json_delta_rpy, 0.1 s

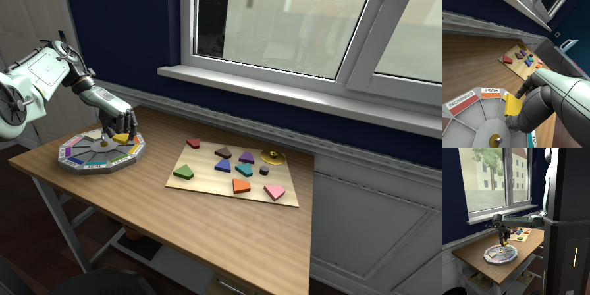R 234 335 78, 0 0 -100, 89 -45 0, 30, tips 19 22 148, 20 88 150, 8 54 76, -14 52 67. Camera 295 -327 440, 37 76 -54, 92 -37 10

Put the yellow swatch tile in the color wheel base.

{"arm": {"position": {"x": 0.1, "y": -0.1, "z": -7.9}, "grip": 0.13}}
